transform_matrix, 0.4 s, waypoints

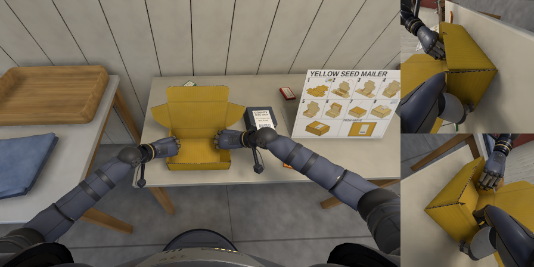R 518 -106 36, 48 0 -88, 1 100 1, 26, tips 16 30 123, 21 72 125, 4 69 125, -12 66 122, -28 68 109. L 514 128 28, 69 3 -72, -6 100 -2, 3, tips 16 -38 122, 21 -56 123, 7 -56 127, -12 -58 122, -27 -57 109. Base. Head 0 55. Camera 121 1 686, 58 0 -82, 0 -100 0
right matrix: -0.876 0.008 0.482 0.518 0.011 1.000 0.003 -0.106 -0.482 0.008 -0.876 0.036; gripper: 0.026; thumb: 0.016 0.030 0.123; index: 0.021 0.072 0.125; middle: 0.004 0.069 0.125; ring: -0.012 0.066 0.122; little: -0.028 0.068 0.109
left matrix: -0.720 -0.060 0.691 0.514 -0.057 0.998 0.028 0.128 -0.691 -0.019 -0.722 0.028; gripper: 0.003; thumb: 0.016 -0.038 0.122; index: 0.021 -0.056 0.123; middle: 0.007 -0.056 0.127; ring: -0.012 -0.058 0.122; little: -0.027 -0.057 0.109
base: 0.000 0.000 0.000
head: 0.002 0.958

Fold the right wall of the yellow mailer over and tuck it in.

right matrix: -0.849 0.012 0.529 0.521 0.036 0.999 0.034 -0.112 -0.528 0.048 -0.848 0.026; gripper: 0.007; thumb: 0.016 0.034 0.122; index: 0.021 0.069 0.125; middle: 0.004 0.064 0.124; ring: -0.012 0.064 0.121; little: -0.028 0.067 0.109
left matrix: -0.721 -0.059 0.690 0.513 -0.062 0.998 0.020 0.127 -0.690 -0.028 -0.723 0.025; gripper: 0.000; thumb: 0.022 -0.074 0.101; index: 0.020 -0.043 0.117; middle: 0.005 -0.040 0.118; ring: -0.012 -0.055 0.120; little: -0.026 -0.055 0.108
